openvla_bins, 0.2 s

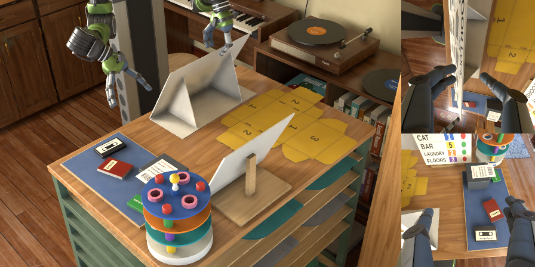R -234 -129 1719, 46 89 4, -72 40 -56, 126, tips 0 -75 146, 12 75 146, -12 74 147. L 55 -311 1863, -17 73 66, 68 57 -46, 43, tips 0 30 145, 12 -30 147, -12 -30 147. Base. Camera 1160, -4 -80 -60

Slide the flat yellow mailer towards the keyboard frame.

127 128 130 129 129 128 255 128 128 128 128 128 128 128 128 128 128 128 128 128 128 128 88 128 128 128 128 128 128 128 128 128 128 128 128
